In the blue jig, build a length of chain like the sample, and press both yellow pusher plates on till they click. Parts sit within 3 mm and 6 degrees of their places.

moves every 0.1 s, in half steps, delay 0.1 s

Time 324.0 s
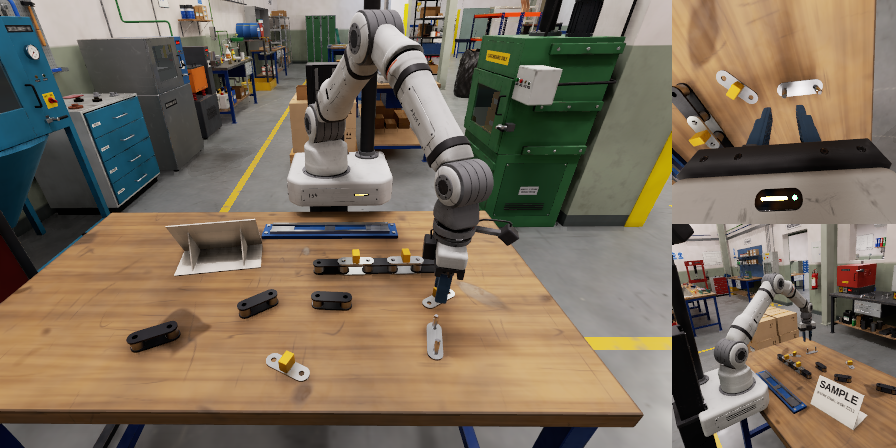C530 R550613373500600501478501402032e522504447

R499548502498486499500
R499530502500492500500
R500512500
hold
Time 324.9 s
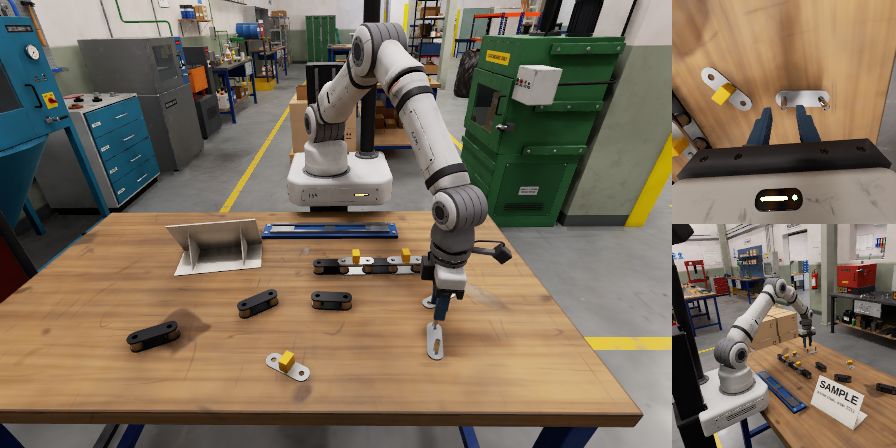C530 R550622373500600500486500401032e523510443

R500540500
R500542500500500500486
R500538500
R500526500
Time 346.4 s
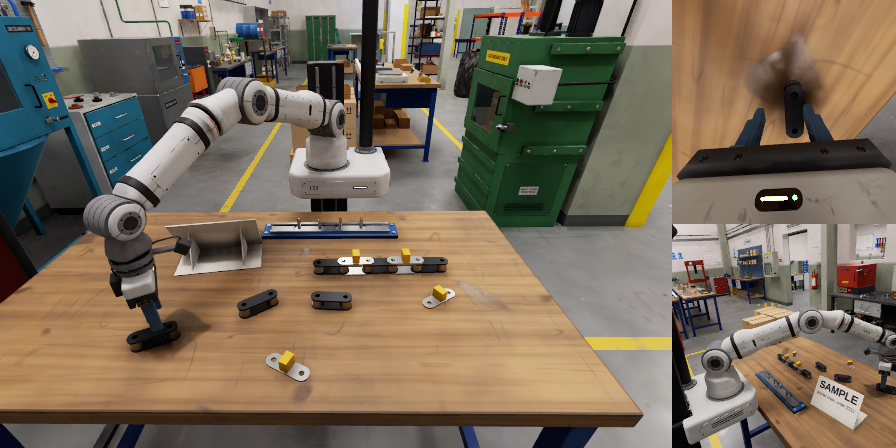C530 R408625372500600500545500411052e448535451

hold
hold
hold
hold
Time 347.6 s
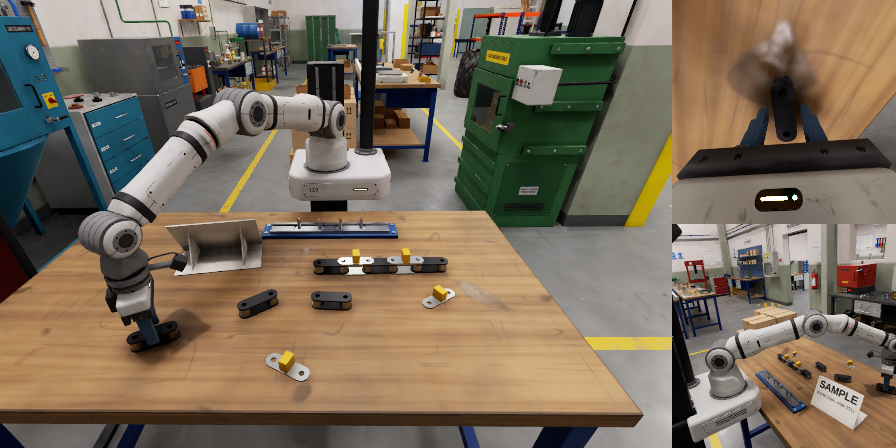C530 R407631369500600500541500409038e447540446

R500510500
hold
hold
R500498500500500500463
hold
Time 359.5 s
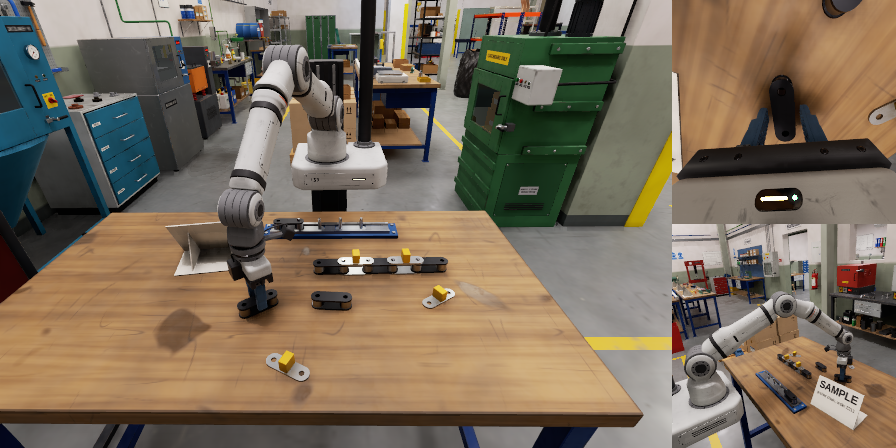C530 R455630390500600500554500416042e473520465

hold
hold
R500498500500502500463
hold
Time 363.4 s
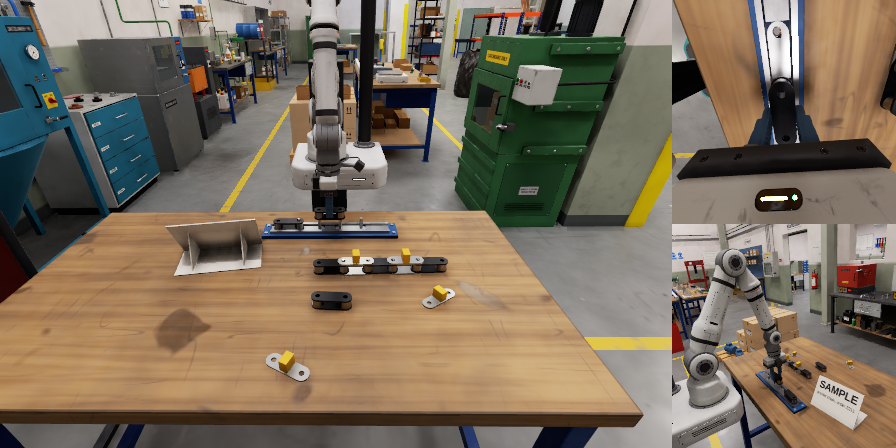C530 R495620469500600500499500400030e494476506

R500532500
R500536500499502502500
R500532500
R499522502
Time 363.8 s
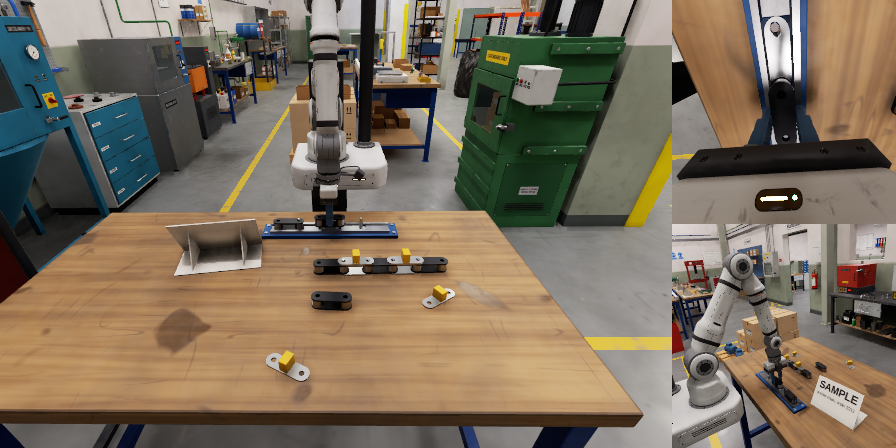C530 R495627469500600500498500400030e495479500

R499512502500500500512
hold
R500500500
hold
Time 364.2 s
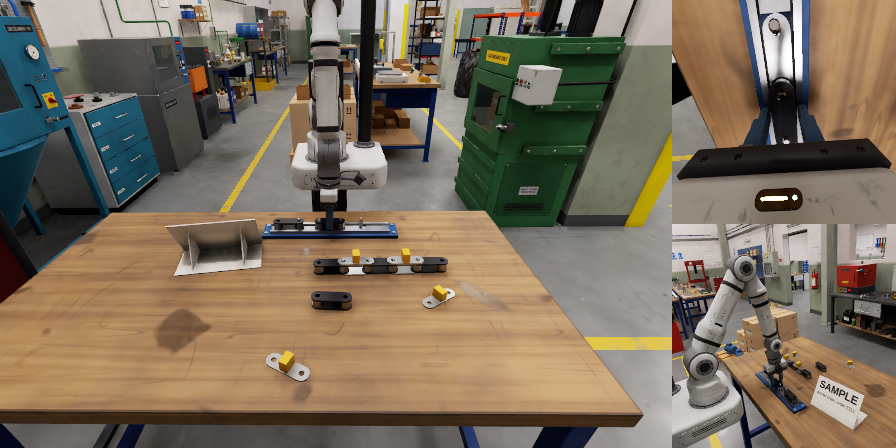C530 R495629469500600500498500400042e495482496

hold
hold
R500484500
R499468498500500500510
R500448485
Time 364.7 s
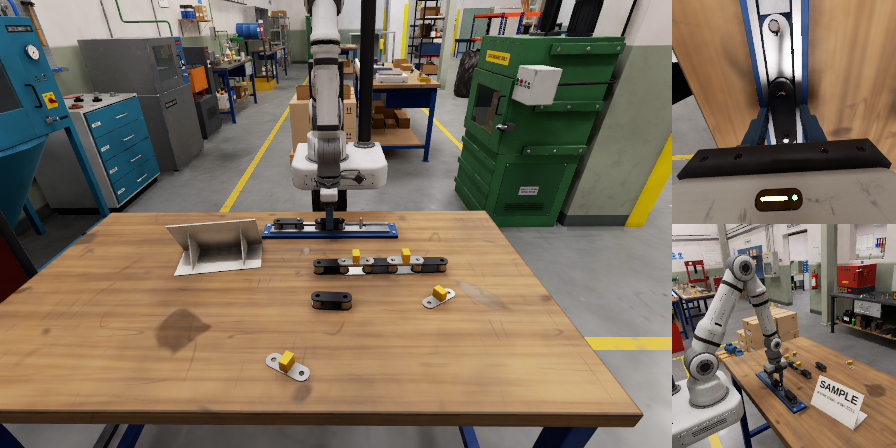C530 R495627469500600500498500400042e495481497

R501440467
R503450434
R502468407
R501484390500502500500
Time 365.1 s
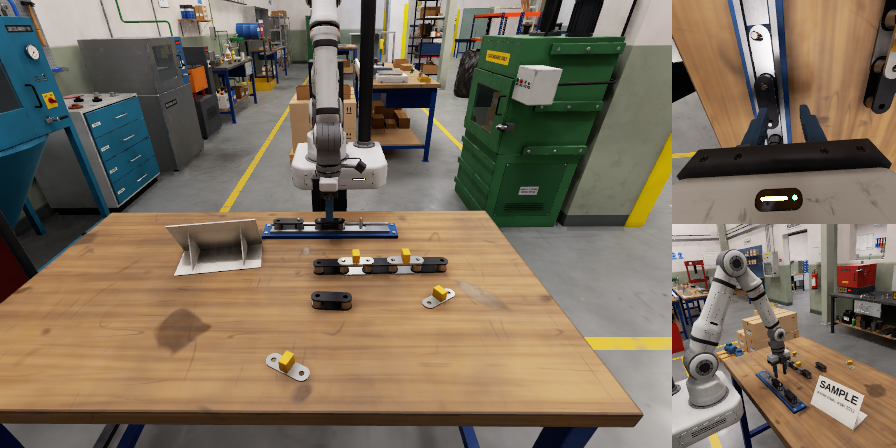C530 R496617460500600500498500400042e494476505

R500492385
R502496386500502500500
R502500386
R502502386500502500500
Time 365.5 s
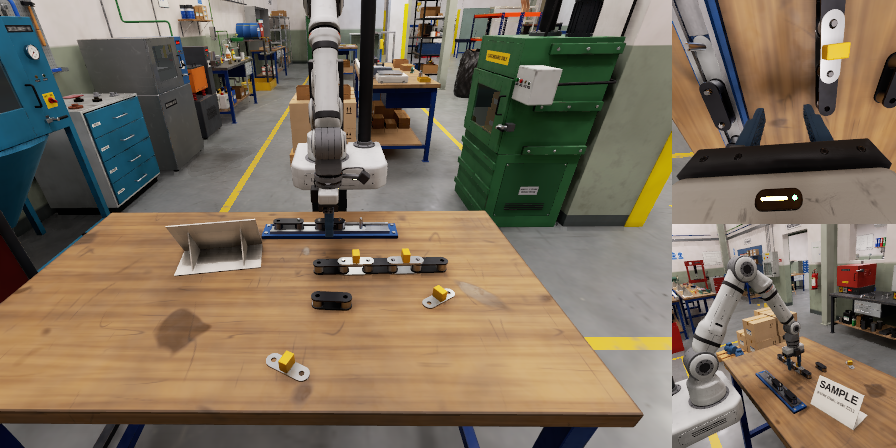C530 R496615437500600500497500400052e495482495

R502502386
R502502386498502499500
R502504388498502499500
R501512390
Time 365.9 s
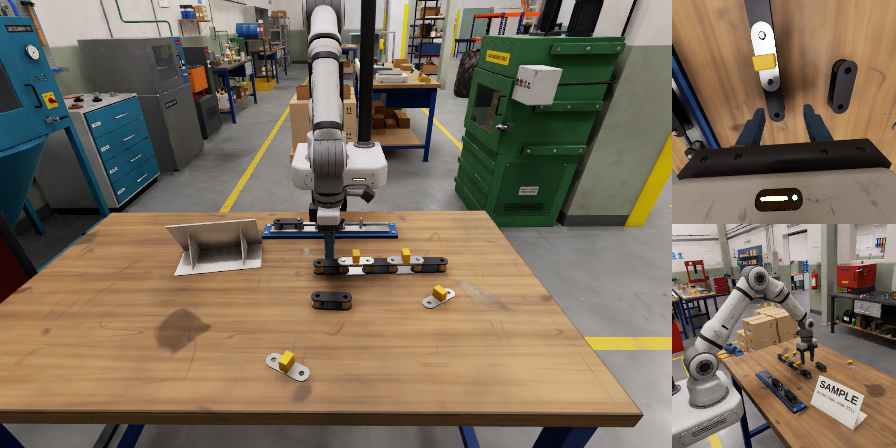C530 R496616414500600500496500400052e495492483

R502522394
R502534413500502500500
R502540436
R502536465
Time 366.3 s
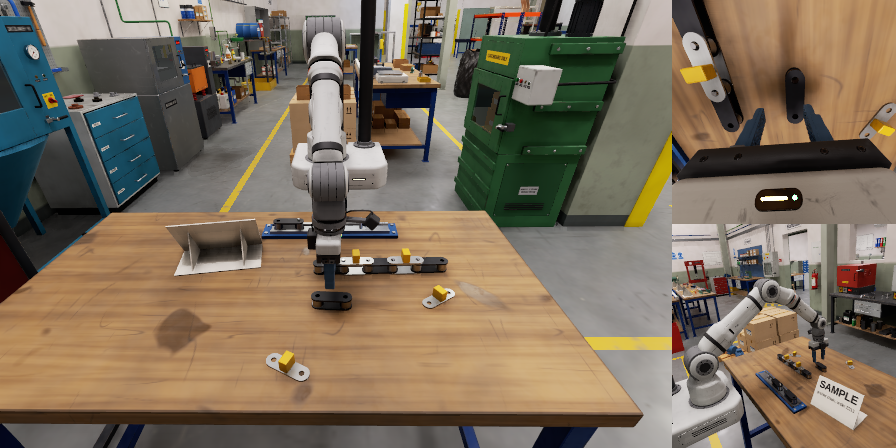C530 R496621394500600501495501400052e495507471

R500526485
R501514498
hold
hold
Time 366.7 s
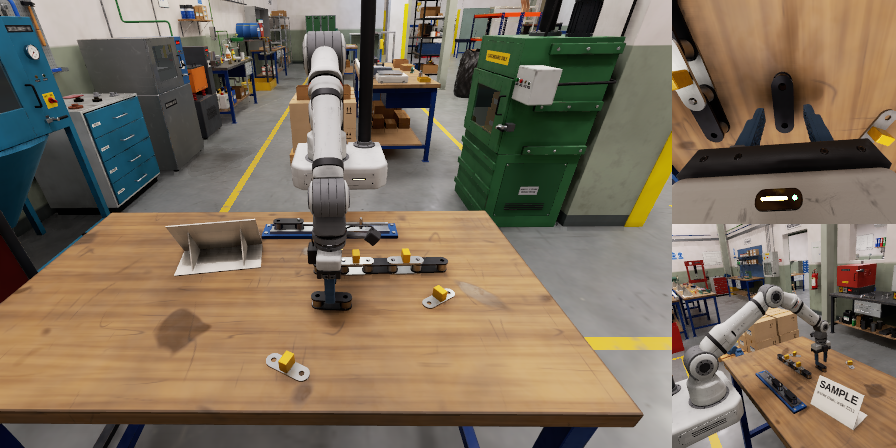C530 R496625391500600501495501400052e495513467

hold
R499506502498504499500
R501514502498506499494
R501526502500506500500
R502532501500502500486
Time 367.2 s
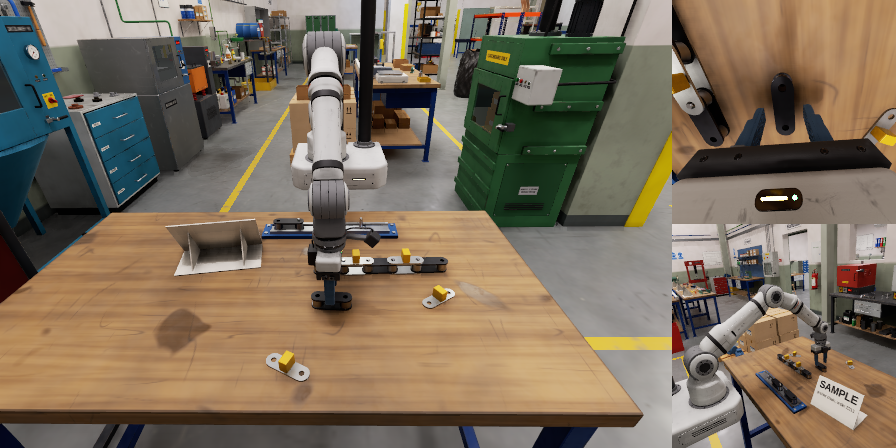C530 R496627391500600500492500400047e495514467

R500530500
R500520500500500500500
hold
R500502500
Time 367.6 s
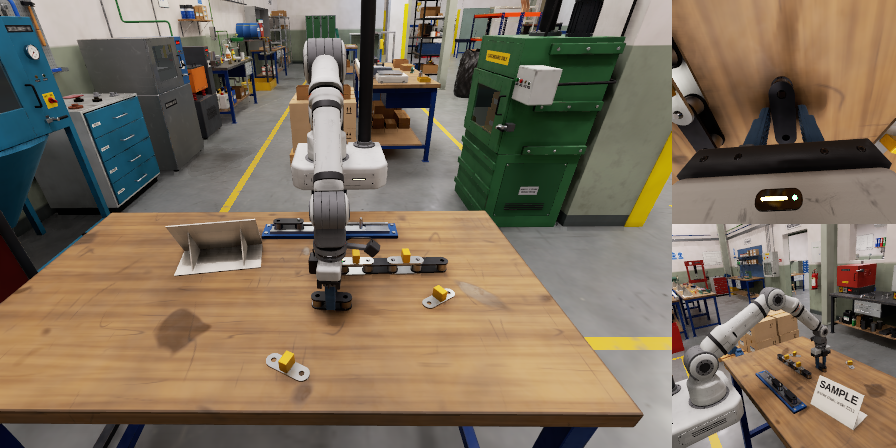C530 R497633391500600500491500400037e495517465

hold
R499500502500500500463
hold
hold
hold
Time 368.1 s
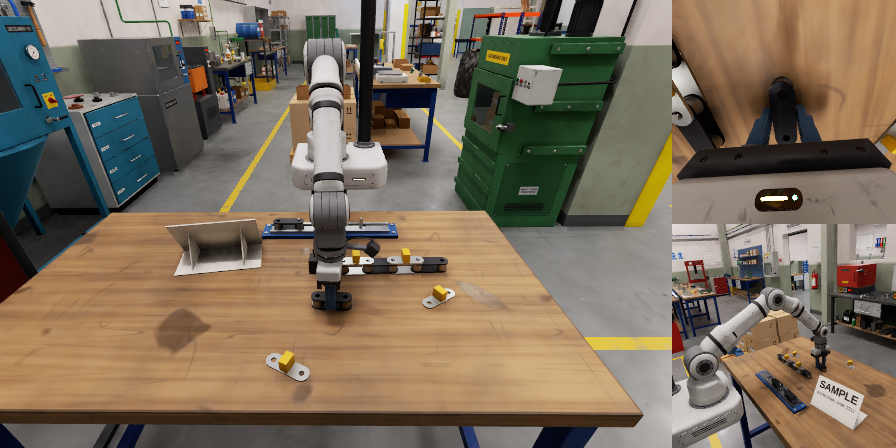C530 R497633391500600500491500400030e495517465

hold
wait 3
R500482500
R501462502
R505434512
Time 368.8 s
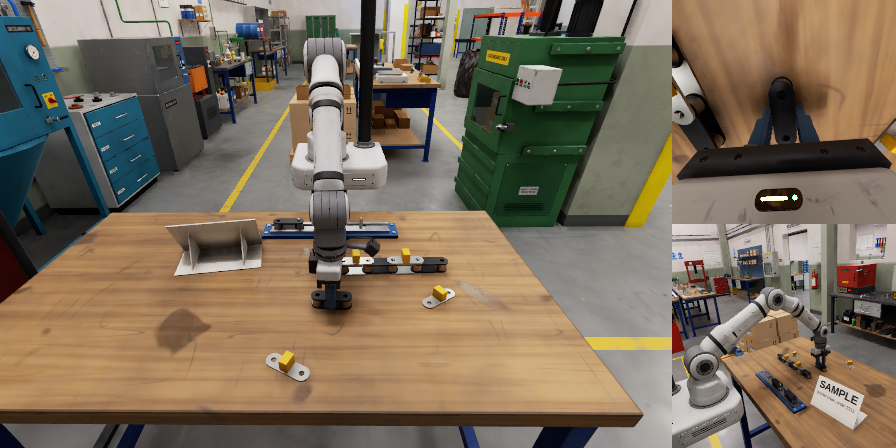C530 R497631391500600500491500400030e495517465

R511416528
R520412552500498500500
R529424577
R538448599
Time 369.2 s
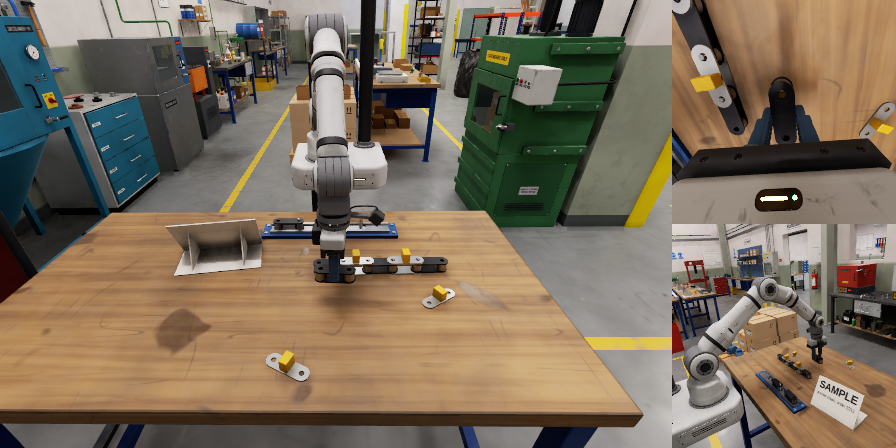C530 R499616399500600500492500400030e496505472

R541468608500498500500
R542484612
R543492615502496501500
R543498615
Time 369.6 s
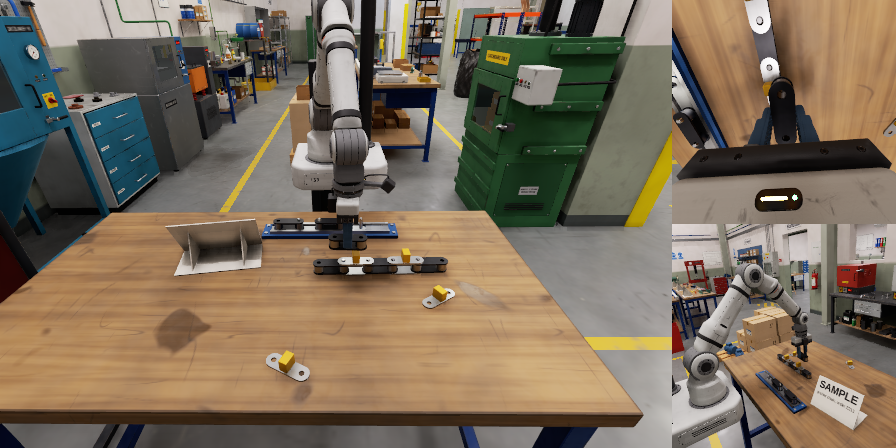C530 R508610420500600499493499400030e500490487

R543498615
R543498615501498498500
R543498615
R542504612500498500500
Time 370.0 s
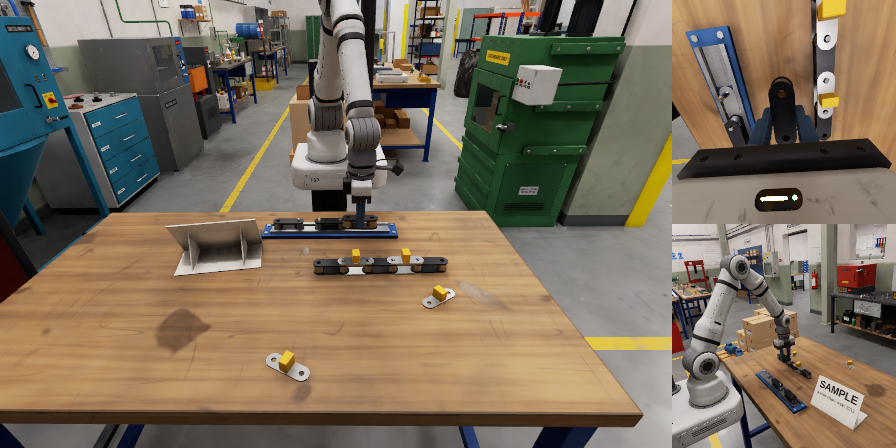C530 R517610443500600500495500400030e504480499

R541510608502498501500
R536518596
R529524577
R518528547500498500500
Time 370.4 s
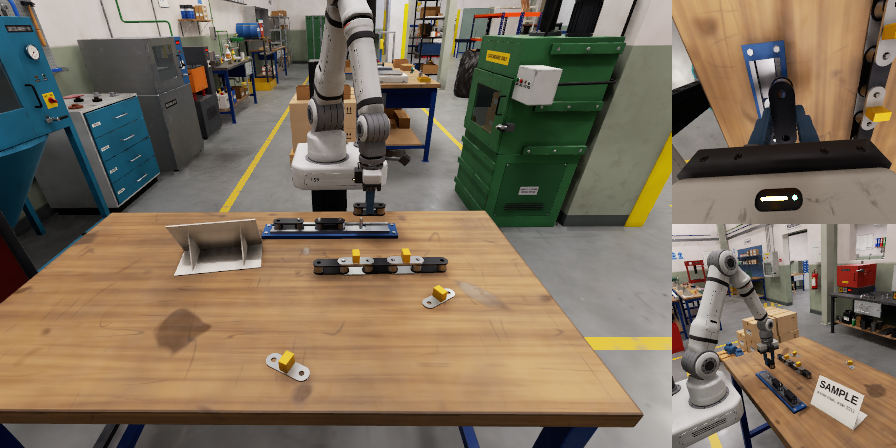C530 R525613464500600500496500400030e508475509

R508524521
R502514507
R499504502
hold
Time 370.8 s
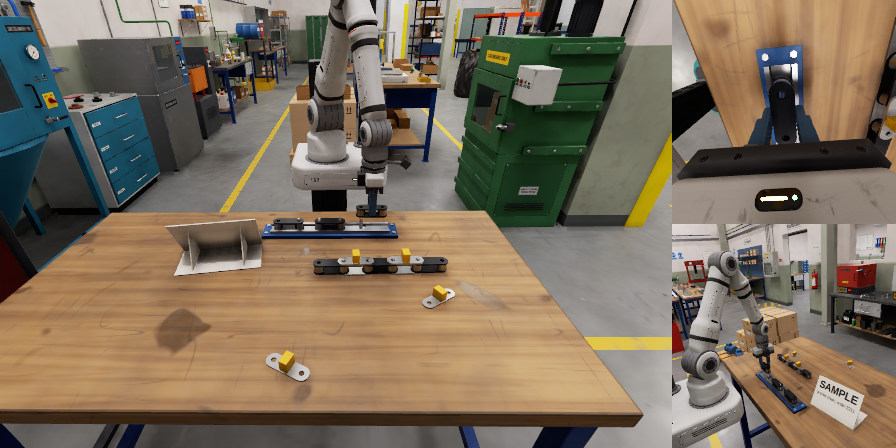C530 R527618469500600500497500400030e511476508

hold
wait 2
R500502500
R502508501
R502514501
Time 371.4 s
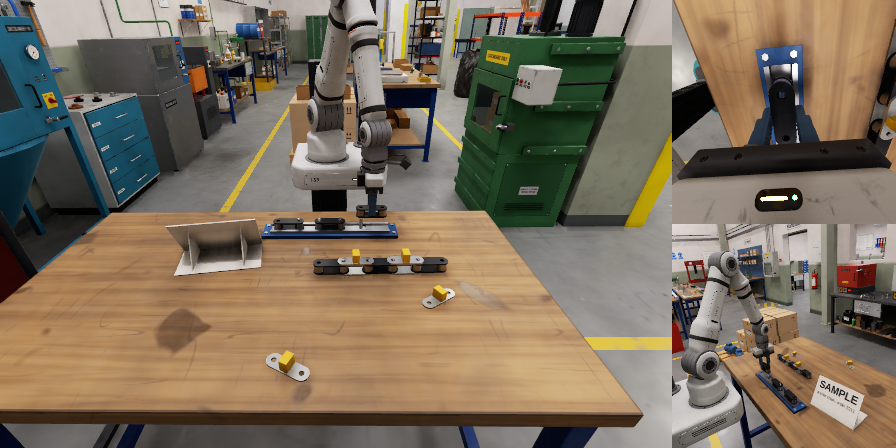C530 R527618469500600500497500400030e511477508

R502516501
R500524500
R500532500
R500536500
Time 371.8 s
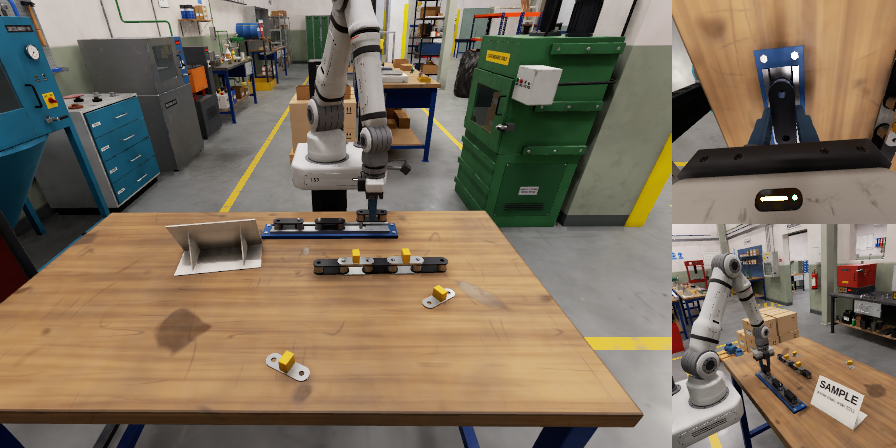C530 R527623469500600500497500400030e513479505

R499532502
R499522502
R499512502500500500512
R500504500
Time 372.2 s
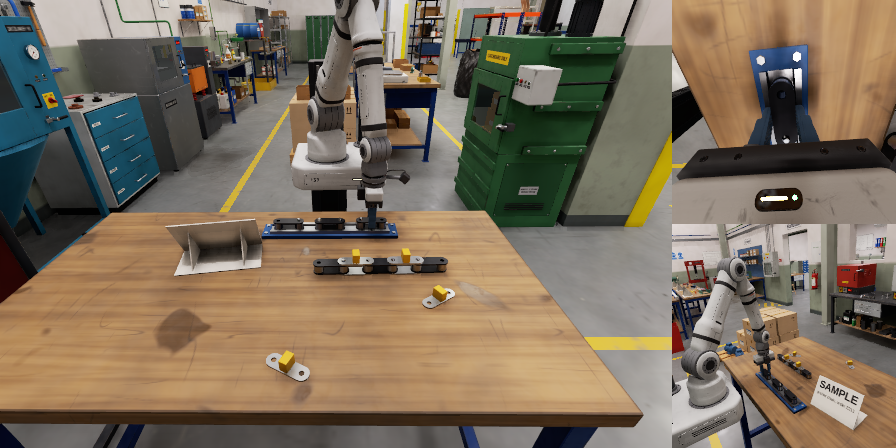C530 R527629469500600500497500400030e515483499

hold
hold
hold
hold
R500484500
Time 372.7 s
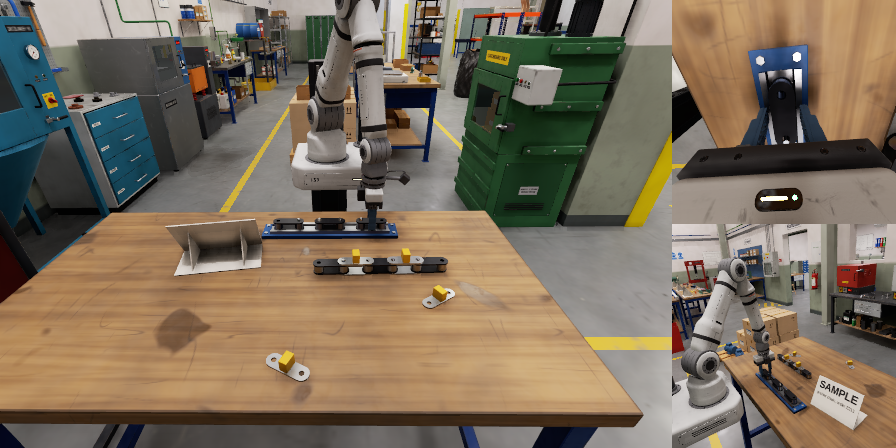C530 R527629469500600500497500400042e515483498

R501466498
R506446485500508500500
R515438465500516500500
R528450433500528500500
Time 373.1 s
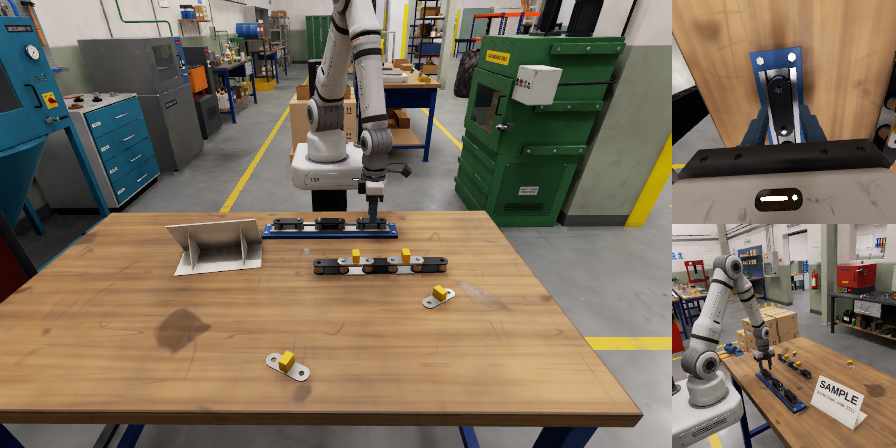C530 R527623468500600500495500400042e513480503

R538468411500536500500
R544486398500540500500
R547494395500540500500
R547498395500540500500
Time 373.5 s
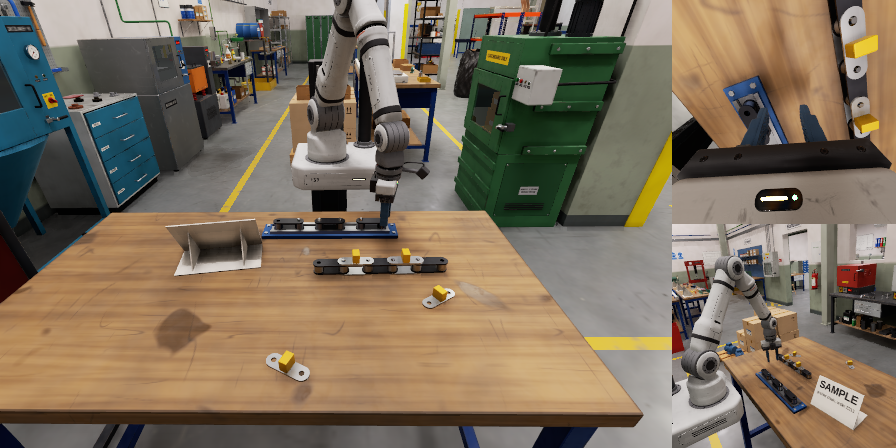C530 R534615451500600500472500404042e514481501

R548500393500540500500
R548500393498542499500
R546502393498542499500
R545502395498540499500
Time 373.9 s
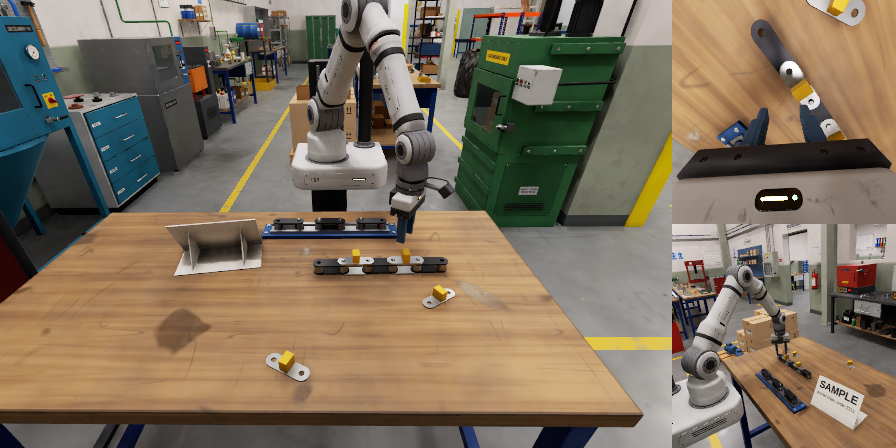C530 R545615427500600500443500418042e519491490

R545504395500540500500
R547510395498540499500
R544520400498538499500
R537532417498534499500
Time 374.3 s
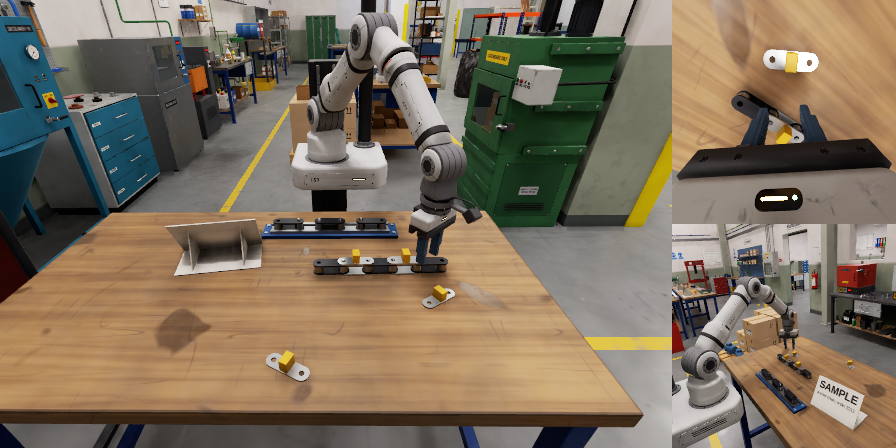C530 R554617406499600500422500437042e524505479

R527538437498528499500
R516536465498518499500
R508528486
R503514497500502500500
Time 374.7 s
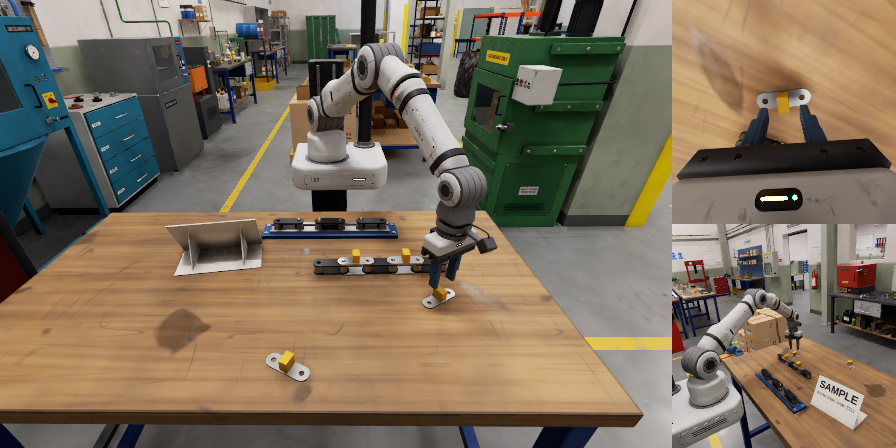C530 R559624395499600500413500451042e528520470

hold
hold
hold
R497508503499496498500
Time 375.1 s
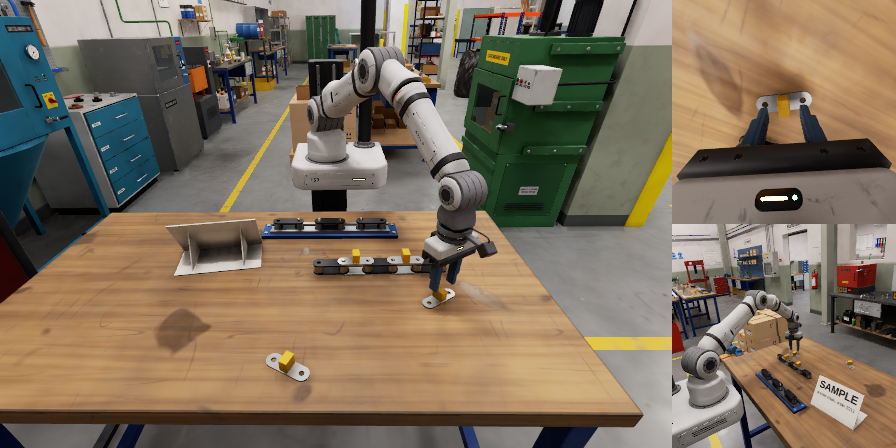C530 R559625394499600501412500452042e528522469

R496518505499492498492
R497530503500492500500
R499538502500496500483
R499536502
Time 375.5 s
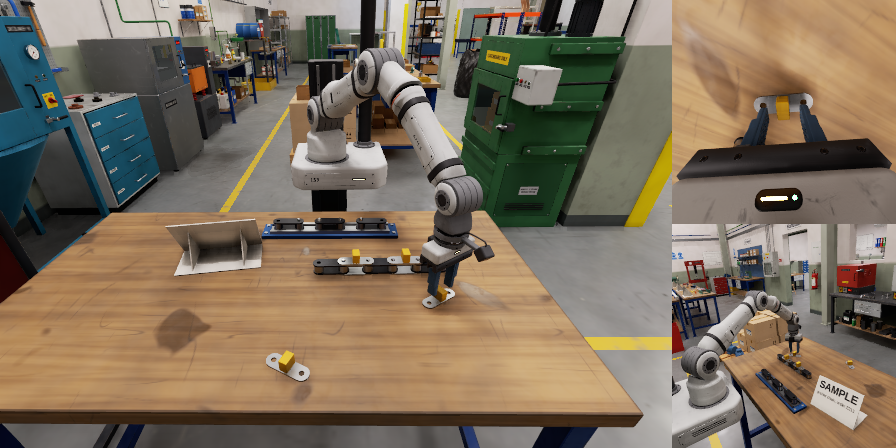C530 R559629395500600500415500448038e528522469

R499526502500500500500
R500510500
hold
R500500500
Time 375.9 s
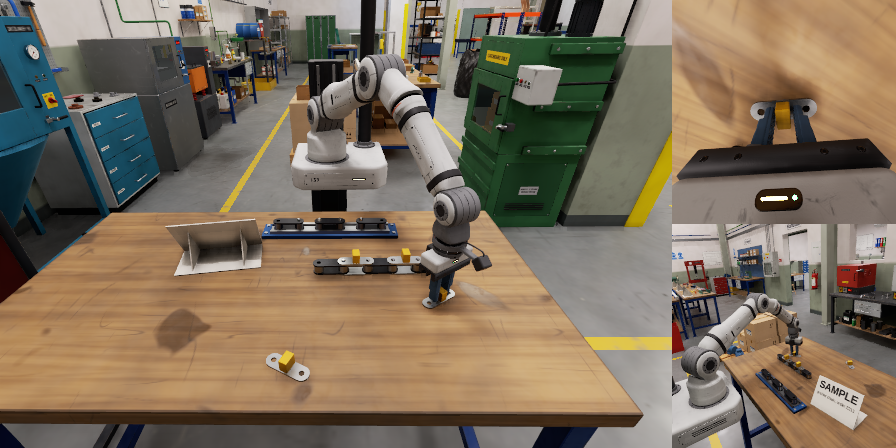C530 R559634395500600500415500448025e529526468

R499500502500500500475
hold
hold
hold
hold
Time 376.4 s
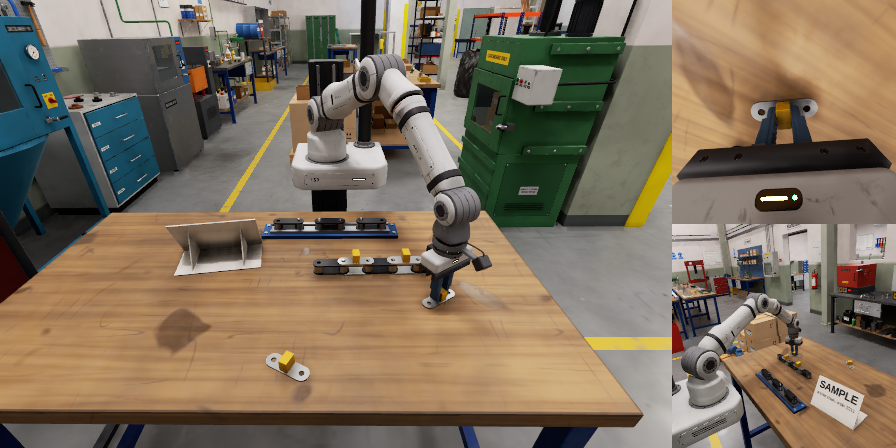C530 R559634395500600500415500448018e529526468

hold
R500484500
R499466502500502500500
R493440508500504500500
R486424519500508500500
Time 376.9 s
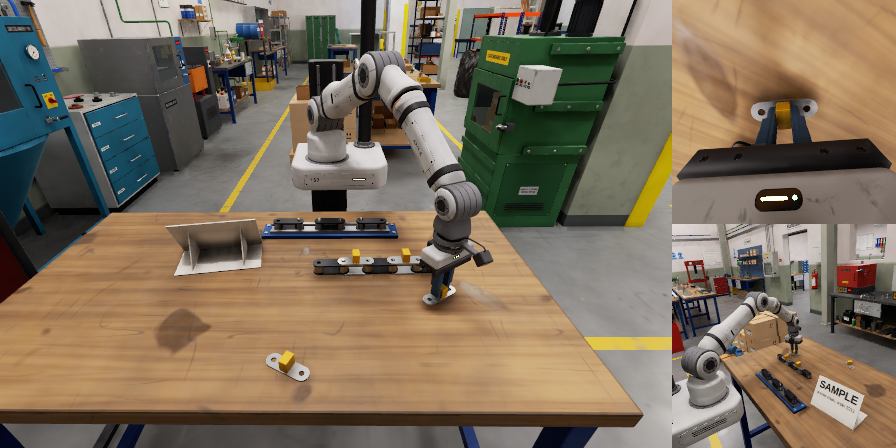C530 R559630395500600500414500449017e528524468

R474418540500512500500
R461424563500516500500
R447444582500518500500
R440464591502520501500
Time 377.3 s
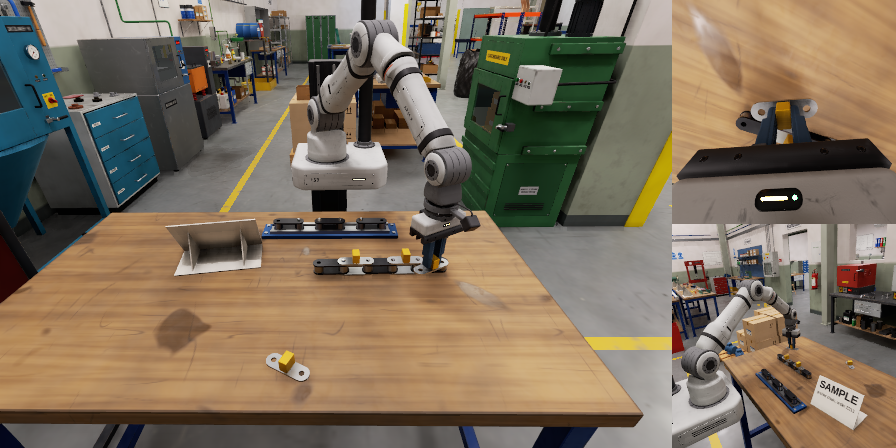C530 R553614405500600499410500456017e524508476

R437484594502520501500
R438492597502520501500
R438496598502520501500
R436496598500520500500
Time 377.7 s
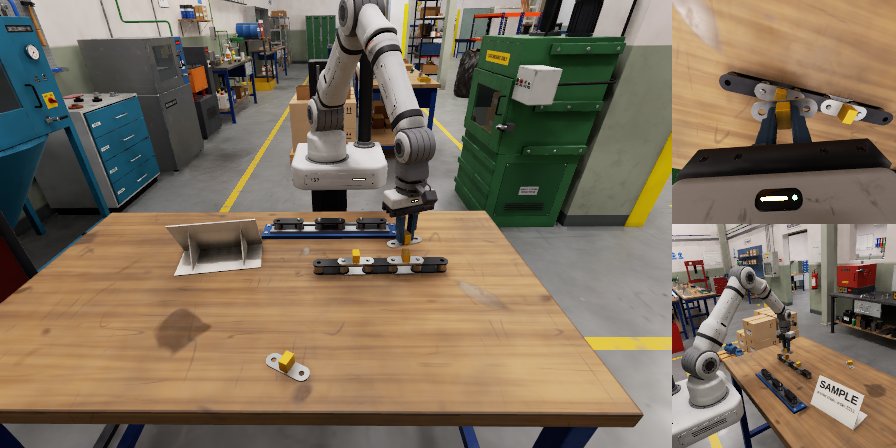C530 R542611421500600500405500468017e517492488

R436498596500520500500
R438500598501520502500
R438500597501520502500
R436502596502520501500
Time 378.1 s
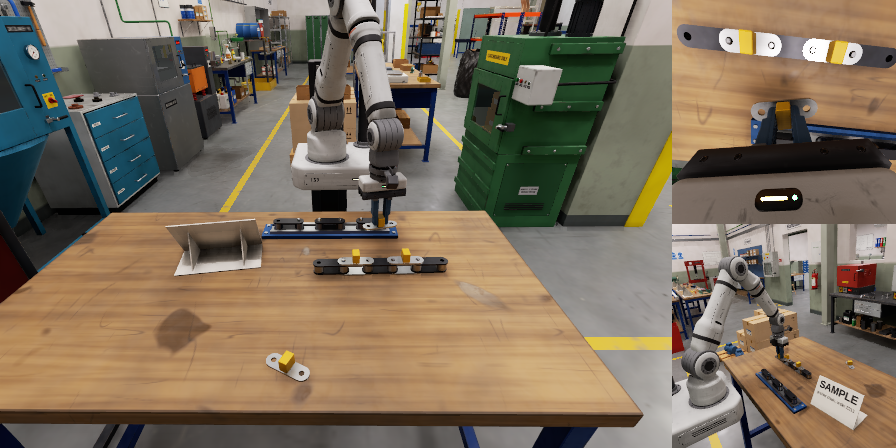C530 R528611444500600500401500483017e511482499

R436504596500520500500
R439510593500518500500
R450520579502516501500
R461528562502514501500
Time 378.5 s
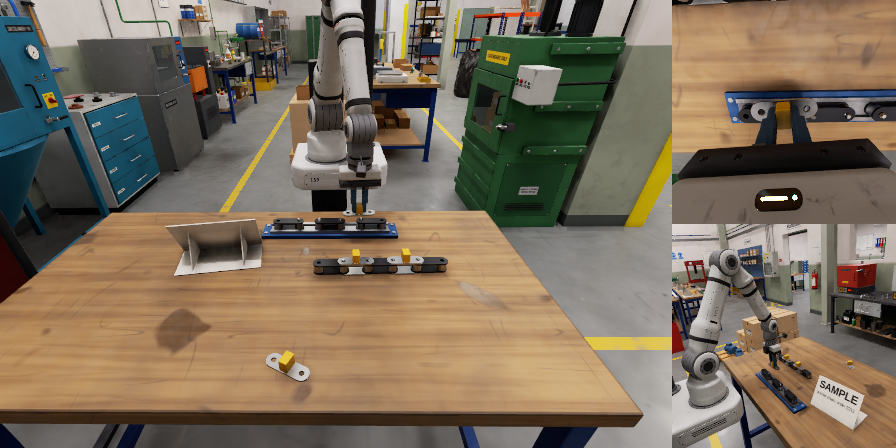C530 R515613463500600499400500497017e504475509

R477528537
R489524518500504500500
R496514505500502500500
hold
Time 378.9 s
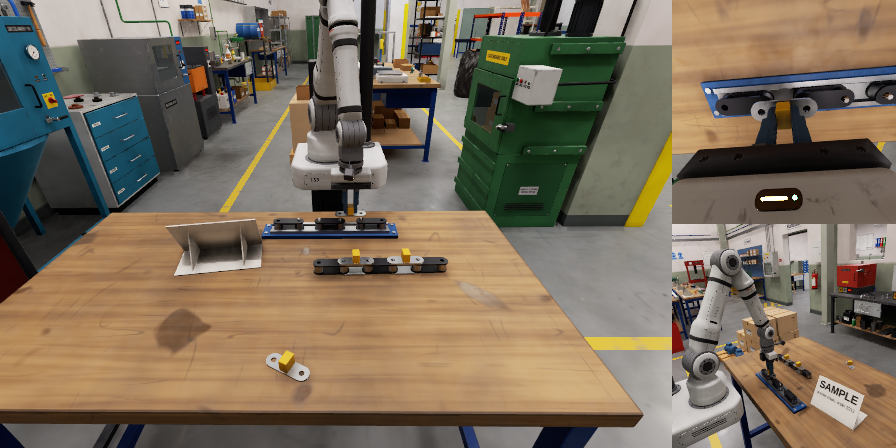C530 R511618469500600500400500502017e503475508

hold
hold
R502504501
R502510499
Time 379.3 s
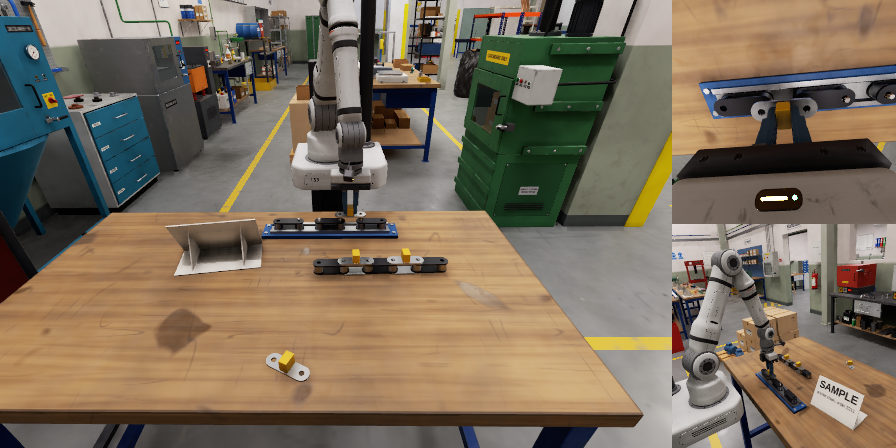C530 R511619469500600500400500502017e503476507

R502514501
R500514500
R499516502
R500520500
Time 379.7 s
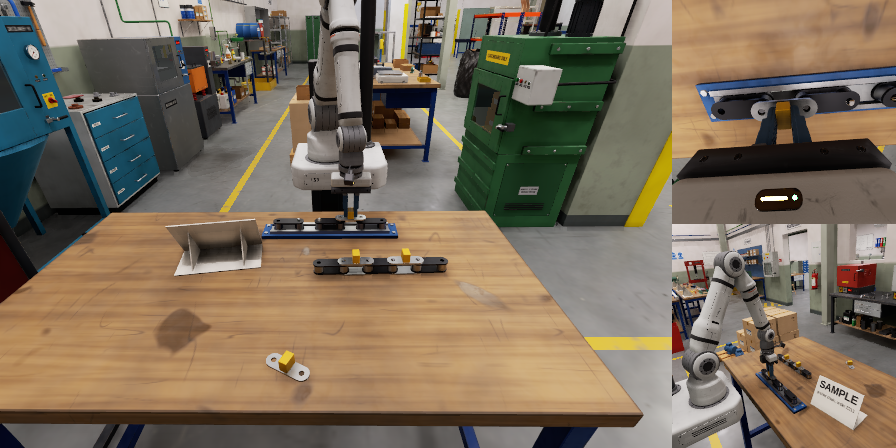C530 R511622469500600500400500502017e503477505

R500522500
R500522500
R499522502
R500520500
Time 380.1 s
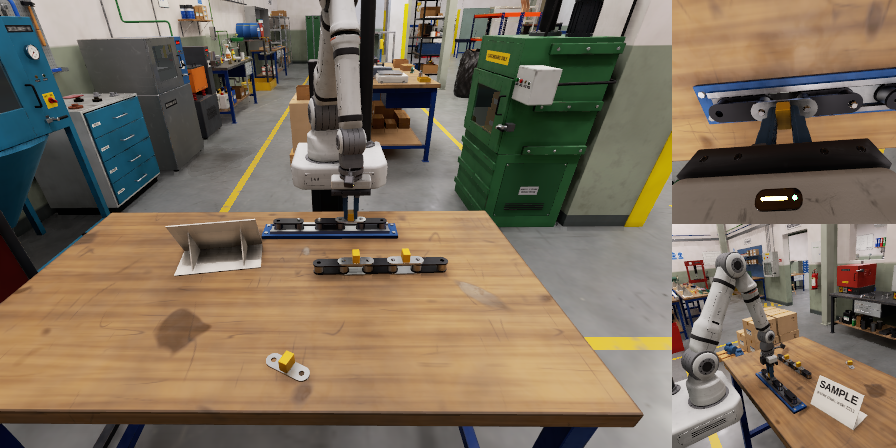C530 R511623469500600500400500502018e504478502

R499508502
R499494502
R499490502
R500490500
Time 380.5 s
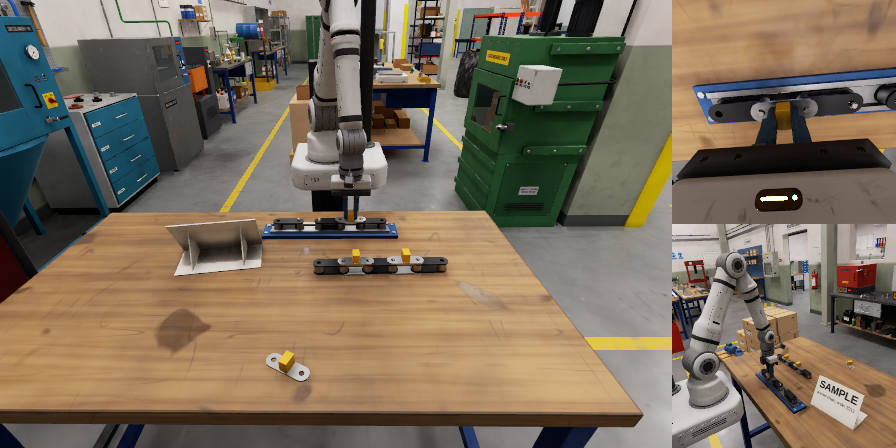C530 R511623469500600500400500502017e504478503

R500490500
hold
hold
hold
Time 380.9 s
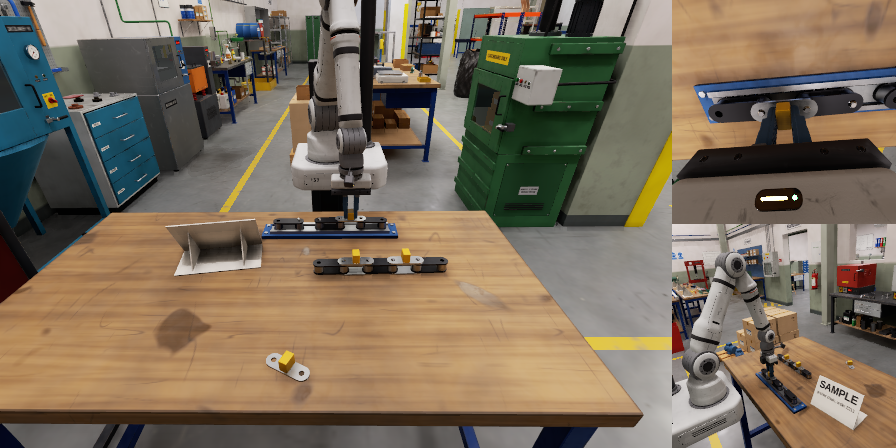C530 R511623469500600500400500502017e504478504

R500500500
R500504500
hold
R500498500500500500513
hold
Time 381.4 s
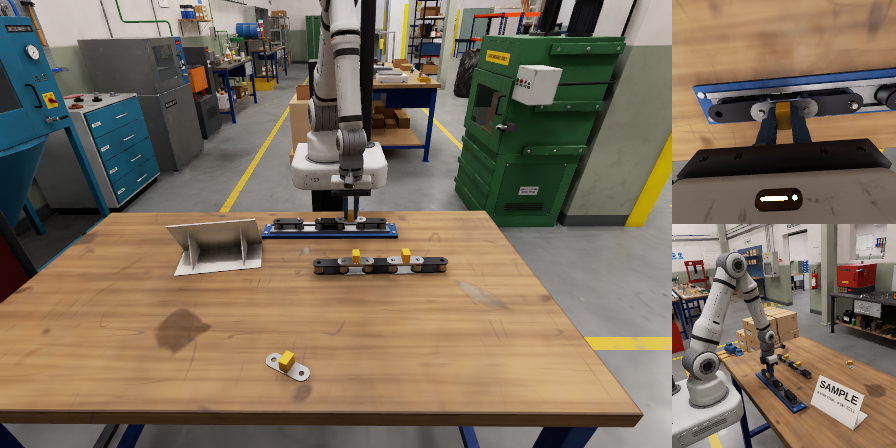C530 R511623469500600500400500502017e504478503

hold
hold
R499500502
hold
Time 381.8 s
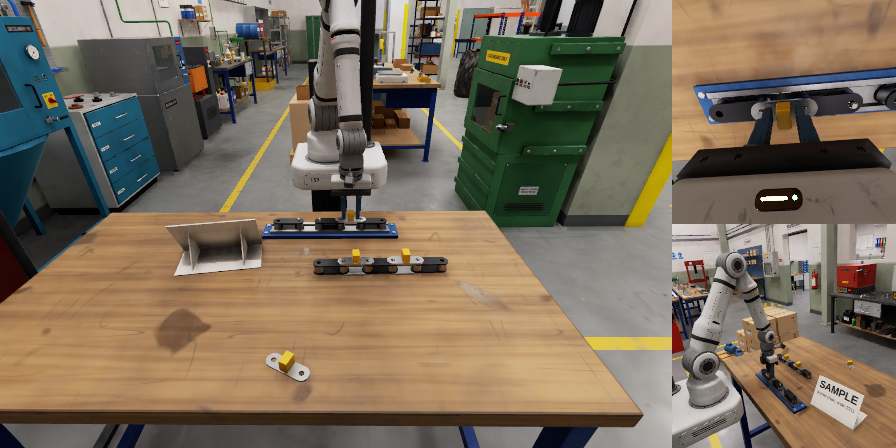C530 R511623469500600500400500502030e504478503

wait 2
R500484500
R499466498500500500510
R492446483500502500500
R486438463500506500500
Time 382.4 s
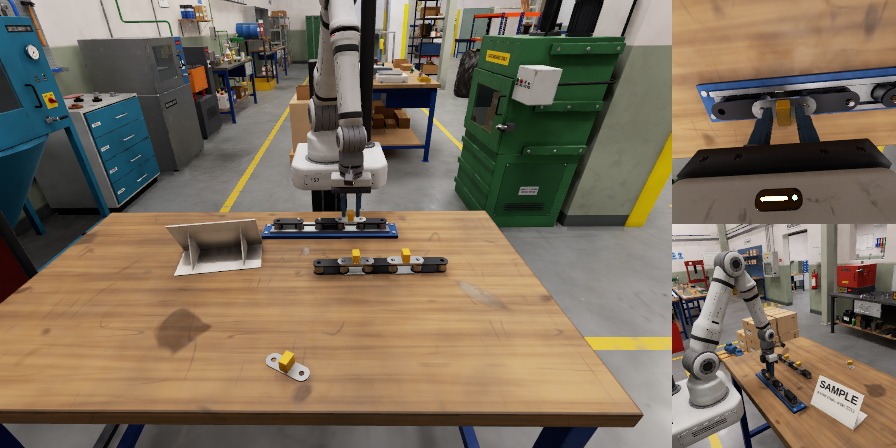C530 R511620469500600500400500502033e503476506

R477450429500508500500
R467470405500510500500
R462486389502512501500
R460494386499512502500
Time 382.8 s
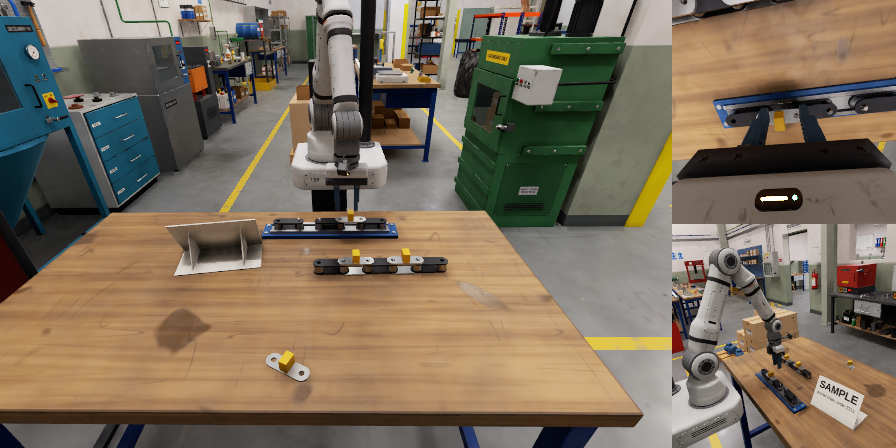C530 R507610457500600500400500507040e499475508

R460498388499512502500
R460500388500512500500
R460500386500512500500
R460502386498512499500
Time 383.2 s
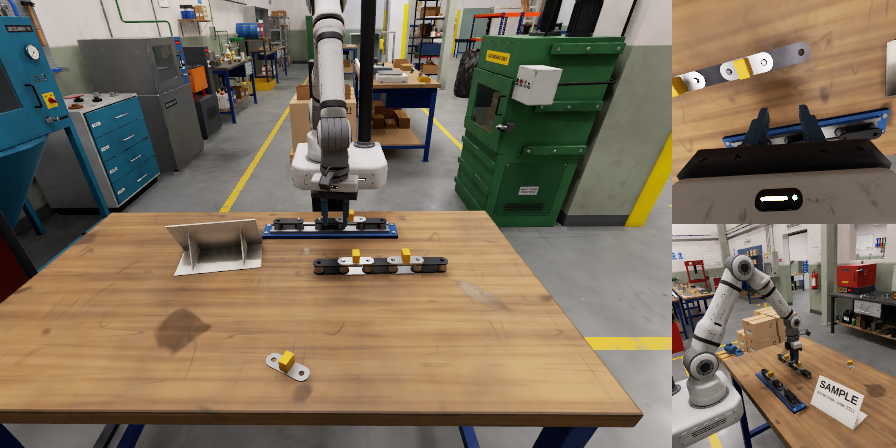C530 R498609434500600501401500516040e496482496

R462500389498512501500
R461500391498512501500
R460500388499512502500
R460502388500512500500
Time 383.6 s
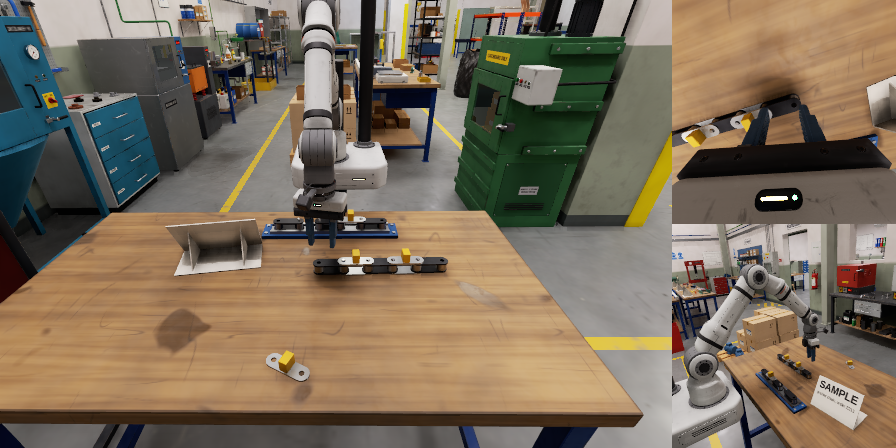C530 R490609411500600501403500524040e492492483

R460504386498512499500
R462510389498512499500
R463522391498512499500
R465536398498512501500
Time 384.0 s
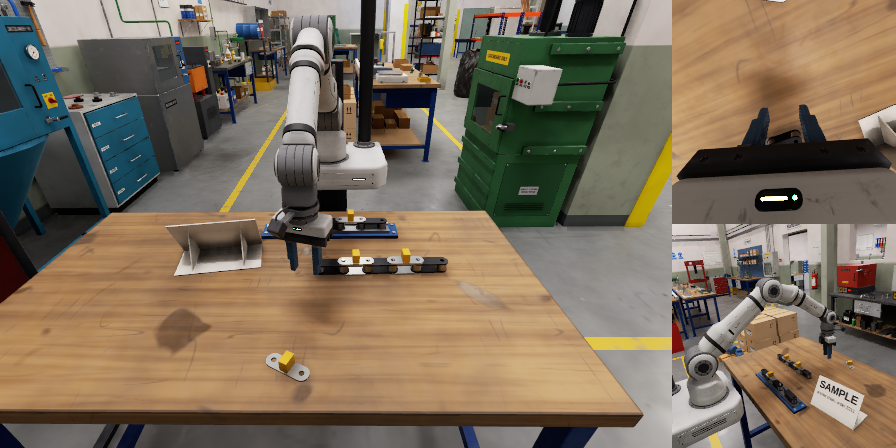C530 R483610391500600501405500531040e488508470

R473550421498510501500
R482556447
R489548472498504499500
R495534488
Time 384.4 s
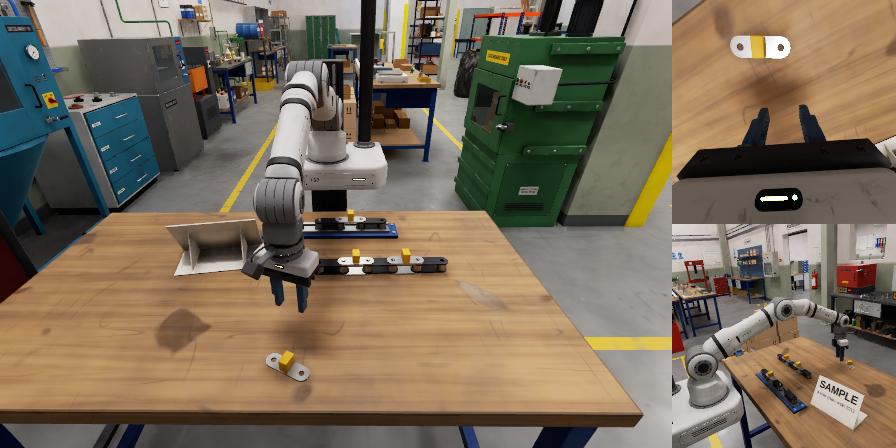C530 R476619372500600501408500539040e485530459

R499516498
hold
R502500501
hold
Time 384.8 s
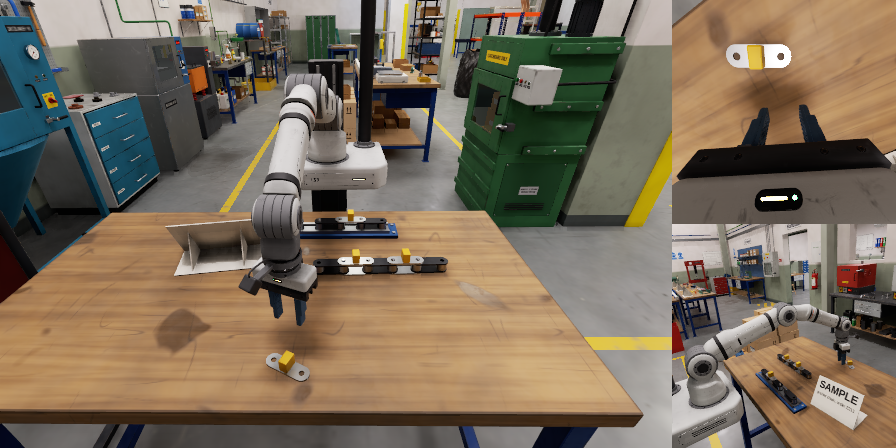C530 R476623370500600500408500540040e484534458

hold
B502500500
B509500500
B520500500
